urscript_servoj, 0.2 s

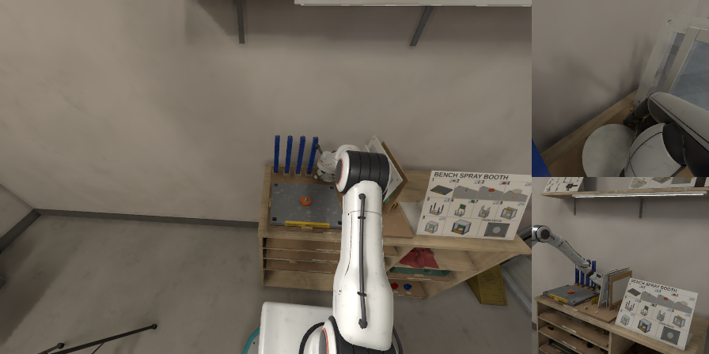R joints 5 54 77 -73 27 119, 874 -126 50, 39 17 -91, 41 -91 0, 95, tips 21 -13 176, 21 146 177, 9 62 105, -14 57 94, -30 55 84. Torso joints 551. Base. Camera 25 163 821, 72 6 -70, 8 -100 0
servoj([0.0891, 0.9380, 1.3479, -1.2715, 0.4676, 2.0785])
rq_move(76)
set_thumb([0.021, -0.013, 0.176])
set_index([0.021, 0.146, 0.177])
set_middle([0.009, 0.062, 0.105])
set_ring([-0.014, 0.057, 0.094])
set_little([-0.030, 0.055, 0.084])
set_torso([0.551])
set_base([0.000, 0.000, 0.0000])

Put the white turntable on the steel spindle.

rq_move(97)
set_thumb([0.021, -0.006, 0.177])
set_index([0.021, 0.138, 0.178])
set_middle([0.009, 0.062, 0.104])
set_ring([-0.014, 0.057, 0.093])
set_little([-0.030, 0.056, 0.084])
